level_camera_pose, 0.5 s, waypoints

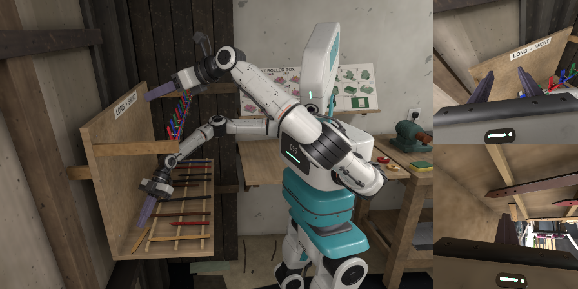R -315 664 833, -36 66 -66, 88 0 -48, 0. L -185 174 810, -84 37 40, 43 0 90, 64. Base. Camera 1658, -2 39 92, 100 5 0
R421666458464566434588500452000 L454544453416537540543500590064 B500500500

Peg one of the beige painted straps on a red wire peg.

R422666455467568434590500455000 L454543452
